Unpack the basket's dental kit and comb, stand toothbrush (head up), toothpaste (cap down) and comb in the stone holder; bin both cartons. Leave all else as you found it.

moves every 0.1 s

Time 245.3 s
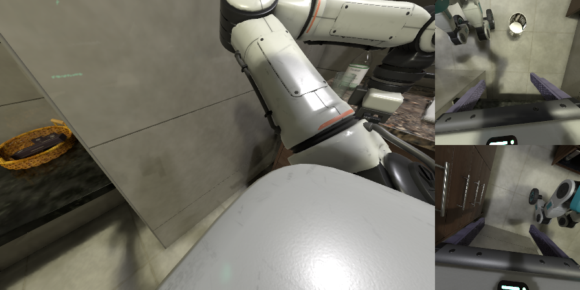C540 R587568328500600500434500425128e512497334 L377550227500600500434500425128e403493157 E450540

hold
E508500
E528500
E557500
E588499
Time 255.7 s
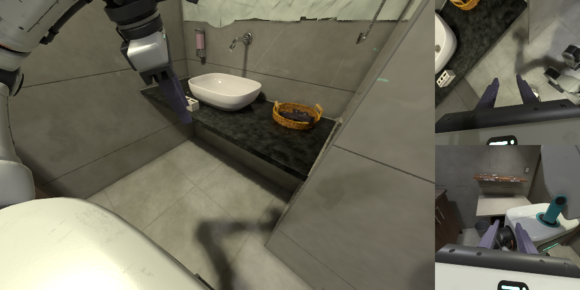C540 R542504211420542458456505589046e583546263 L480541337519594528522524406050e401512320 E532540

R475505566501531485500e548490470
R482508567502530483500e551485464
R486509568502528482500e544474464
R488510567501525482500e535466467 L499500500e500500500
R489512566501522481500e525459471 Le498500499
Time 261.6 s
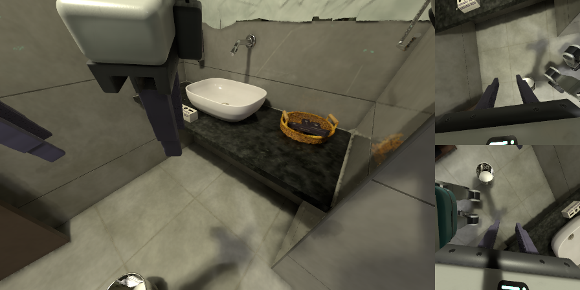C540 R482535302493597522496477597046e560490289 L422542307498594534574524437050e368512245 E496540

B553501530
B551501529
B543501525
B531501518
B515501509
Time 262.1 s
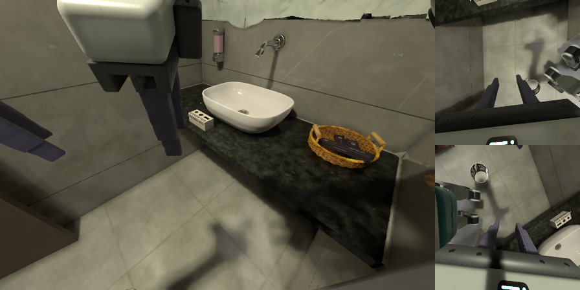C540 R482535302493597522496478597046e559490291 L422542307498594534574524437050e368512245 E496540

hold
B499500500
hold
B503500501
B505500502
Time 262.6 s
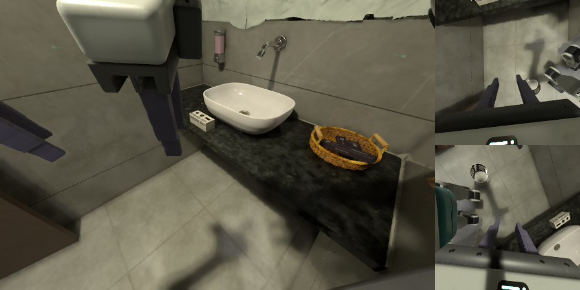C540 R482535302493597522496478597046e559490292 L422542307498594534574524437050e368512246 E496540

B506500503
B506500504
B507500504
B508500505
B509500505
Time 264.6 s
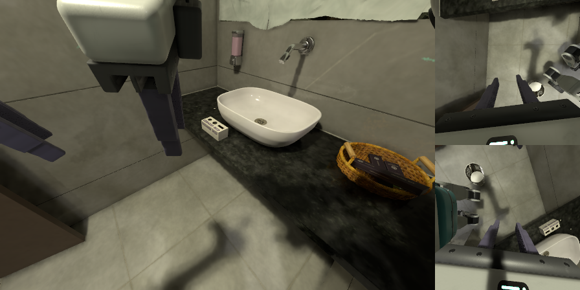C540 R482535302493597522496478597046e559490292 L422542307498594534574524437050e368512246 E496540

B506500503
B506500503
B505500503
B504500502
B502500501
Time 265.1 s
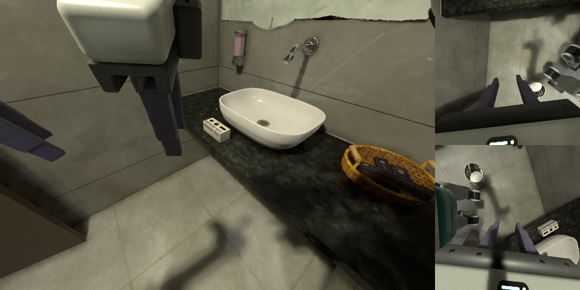C540 R482535302493597522496478597046e559490292 L422542307498594534574524437050e368512246 E496540

B501500501
hold
hold
B501500500
hold
B502500501
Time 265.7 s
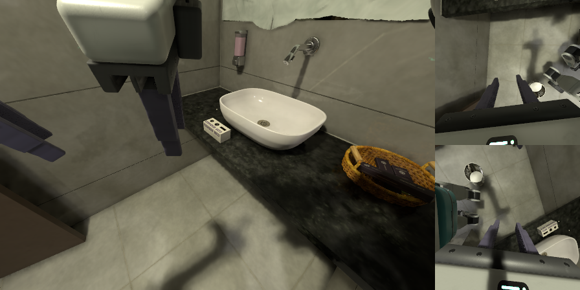C540 R482535302493597522496478597046e559490292 L422542307498594534574524437050e368512246 E496540

hold
B502500501
B502500501
B503500502
B503500502
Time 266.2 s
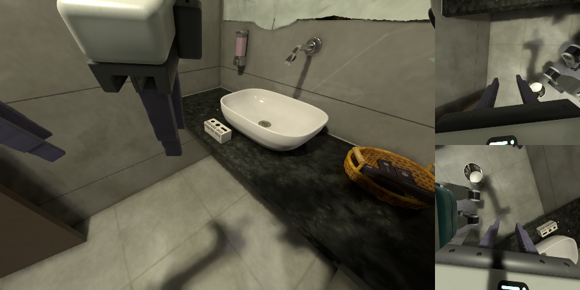C540 R482535302493597522496478597046e559490292 L422542307498594534574524437050e368512246 E496540

B503500502
B503500502
B504500502
B504500502
B504500502
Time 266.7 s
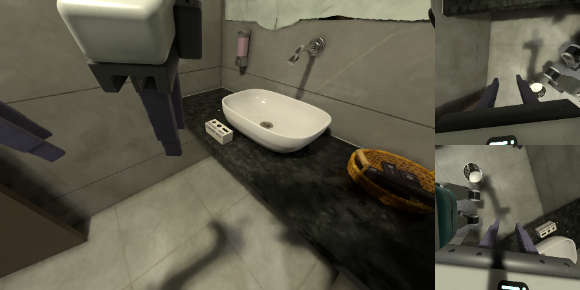C540 R482535302493597522496478597046e559490292 L422542307498594534574524437050e368512246 E496540

B504500503
B505500503
B505500503
B505500503
B505500503
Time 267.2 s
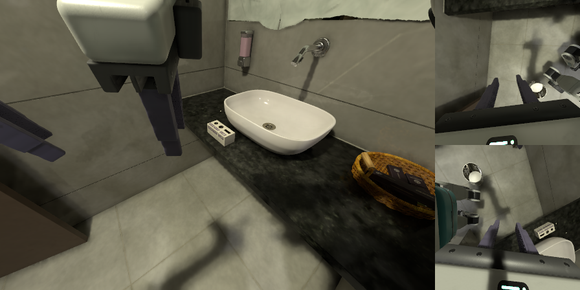C540 R482535302493597522496478597046e559490292 L422542307498594534574524437050e368512246 E496540

B505500503
B505500503
B505500503
B506500503
B506500503
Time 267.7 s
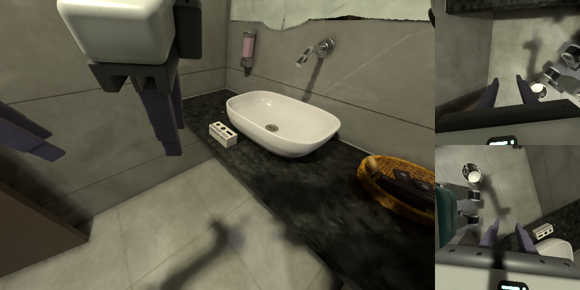C540 R482535302493597522496478597046e559490292 L422542307498594534574524437050e368512246 E496540

B505500503
B505500503
B499500499
hold
hold
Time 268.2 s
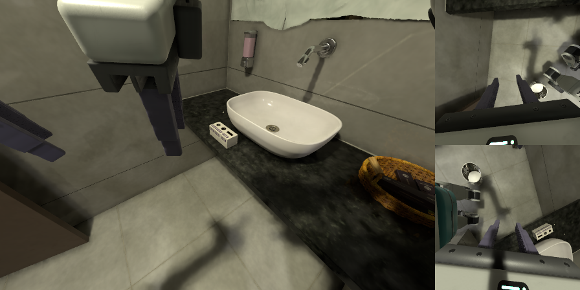C540 R482535302493597522496477597046e559490293 L422541307498594534574524437050e368512246 E496540

hold
hold
hold
hold
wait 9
B498500499
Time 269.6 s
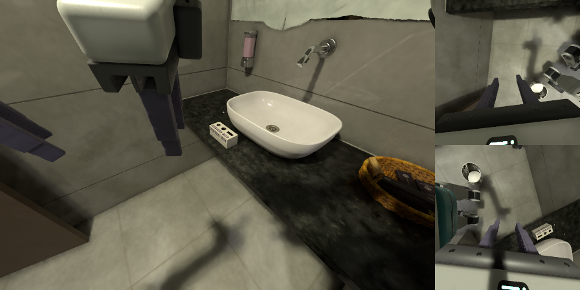C540 R482535302493597522496478597046e559490293 L422542307498594534574524437050e368512246 E496540

B496500498
B495500497
B496500497
B501500500
B503500493
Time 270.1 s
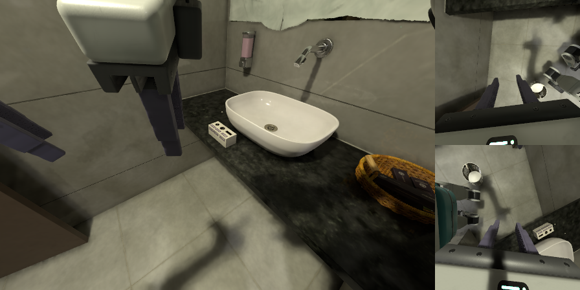C540 R482535302493597522496477597046e559490293 L422542307498594534574524437050e368512246 E496540

B502500478
R501500500 L501500500 B500500461
B499500447
R501500500 L501500501 B499500438
B500500434
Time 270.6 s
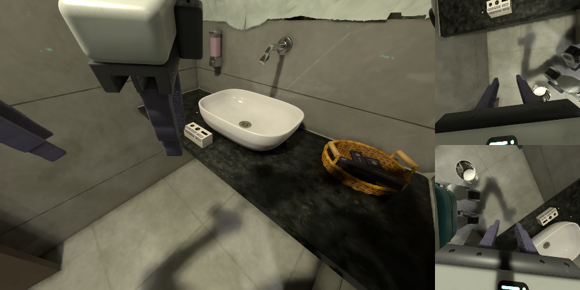C540 R482535302493597522496478597046e557490294 L422542307498594534574524437050e367512243 E496540

B500500434
B500500438
R500500500 B500500446
B500500458
B500500474
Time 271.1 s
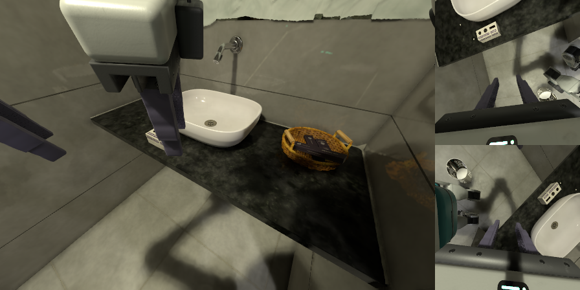C540 R482535302493597522496478597046e558490293 L422542307498594534574524437050e367512245 E496540

B500500490
R499500500 L499500499
R499500500
hold
L500500500
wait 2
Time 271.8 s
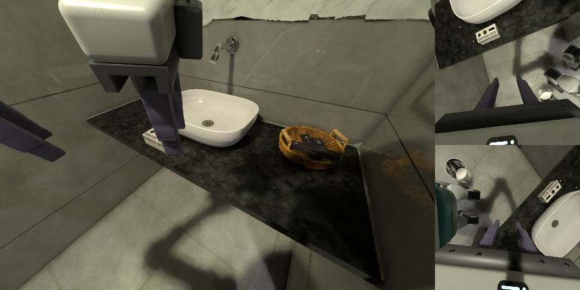C540 R482535302493597522496478597046e559490293 L422542307498594534574524437050e368512246 E496540

B501500502
B505500507
B511500515
B516500524
B521501532
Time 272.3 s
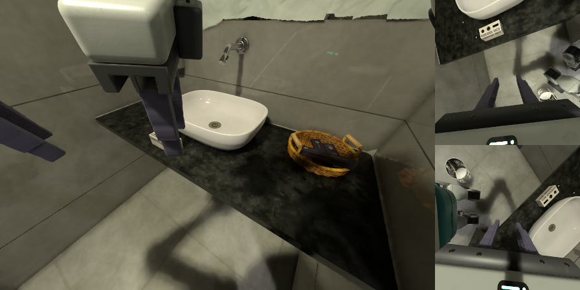C540 R482535302493597522496477597046e560490291 L422542307498594534574524437050e368512247 E496540

B527501539
L499500500 B532501546
R499501501 B536502553
B539502559
B542503564
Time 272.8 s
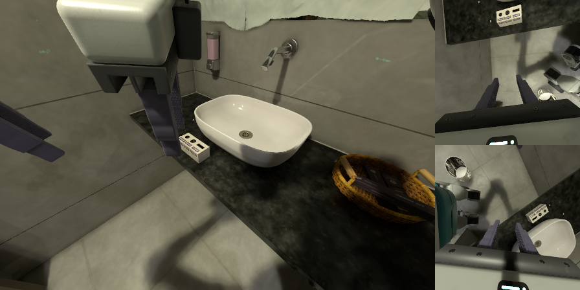C540 R482535302493597522496478597046e561490289 L422541306498594534574524437050e368512247 E496540

R500500500 B546503568
L499501500 B549503572
L499501500 B551503576
B552504578
B553504580
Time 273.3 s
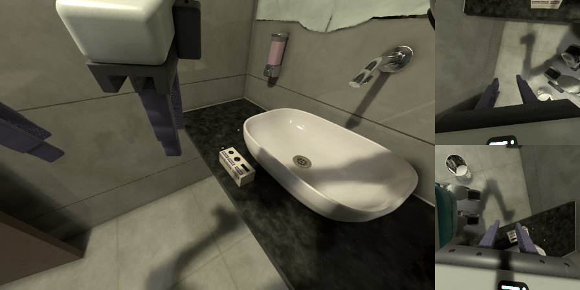C540 R482535302493597522496478597046e561490288 L422542306498594534574524437050e369512247 E496540

B554504580
B554504580
B553504579
B552504578
B550504575
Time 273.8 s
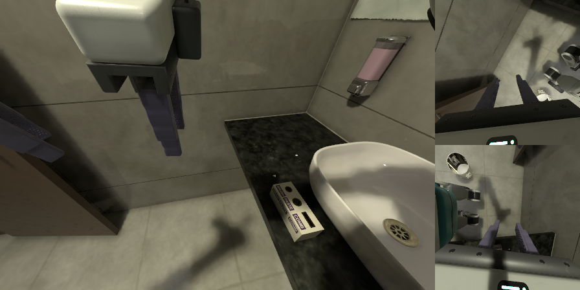C540 R482535302493597522496478597046e561490288 L422542306498594534574524437050e368512247 E496540

B548503571
B545503567
B542503563
B538502557
B534501551
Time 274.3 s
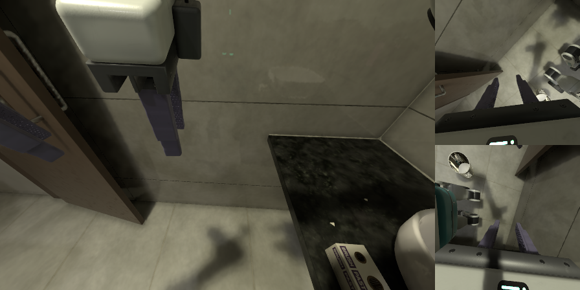C540 R482535302493597522496478597046e560490289 L422542306498594534574524437050e368512246 E496540

B530501544
B525501537
L500500500 B520501529
B514500522
L501500500 B509500514
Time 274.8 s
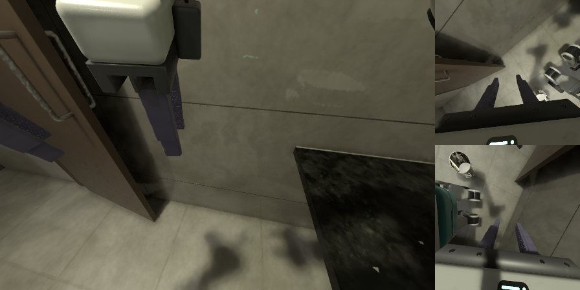C540 R482535302493597522496478597046e559490292 L422542306498594534574524437050e368512246 E496540

R501500500
R501500500 L501500500
hold
hold
hold
hold
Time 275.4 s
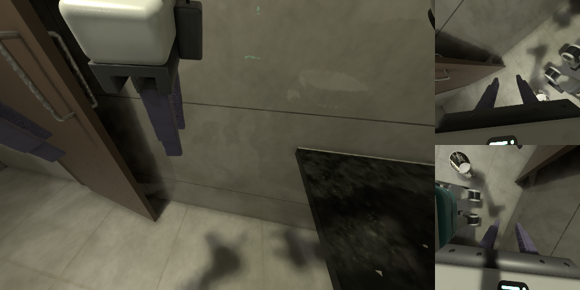C540 R482535302493597522496478597046e559490293 L422542307498594534574524437050e368512246 E496540

B500500497
B500500492
B500500486
B499500479
B499500473
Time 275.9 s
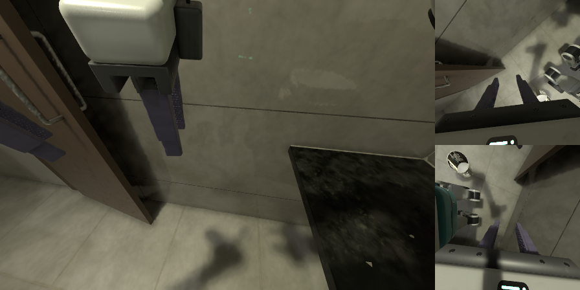C540 R482535302493597522496478597046e558490293 L422542307498594534574524437050e367512245 E496540

L501500500 B499500467
B499500462
R501500500 B499500456
R501500500 B499500451
B499500446
